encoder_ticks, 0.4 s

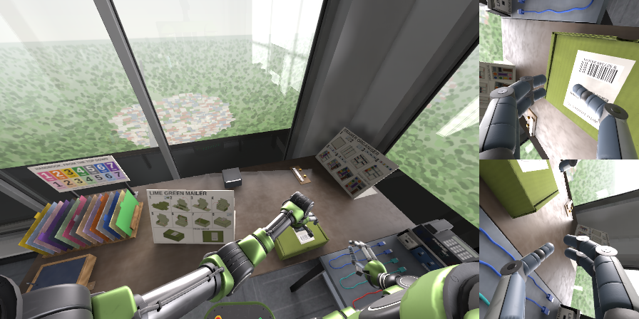R joints 74 -9 110 30 -100 -65, 353 -508 132, 93 6 -37, 38 -16 91, 15, tips 0 -16 146, 12 15 146, -12 15 146. L joints -52 37 57 6 -94 -19, 461 -351 118, 14 -65 -75, -29 69 -66, 40, tips 0 30 146, 12 -28 147, -12 -28 146. Torso joints 685. Base. Camera 116 -6 896, 73 -1 -69, -2 -100 0
2887,1945,3305,2389,905,1310,15,0,-16,146,12,15,146,-12,15,146,1455,2467,2694,2111,982,1831,40,0,30,146,12,-28,147,-12,-28,146,685,0,0,2048

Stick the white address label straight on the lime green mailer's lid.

2887,1946,3303,2389,905,1310,14,0,-16,146,12,16,146,-12,15,146,1468,2399,2778,2112,965,1819,39,0,29,146,12,-27,146,-12,-27,146,685,0,0,2048
